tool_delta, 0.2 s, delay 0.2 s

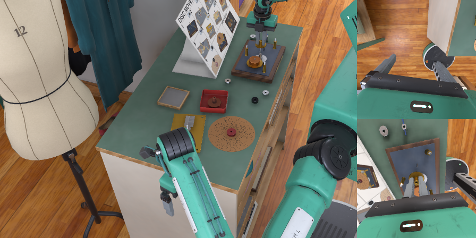R 240 1108 1421, 1 100 0, 92 -1 -40, 12. L -73 985 633, 0 100 0, 57 0 82, 110. Base. Camera 1209, -6 73 68, 100 9 0

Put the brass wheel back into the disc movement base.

R501500504500500500488 L500500500500500500500 B500500500
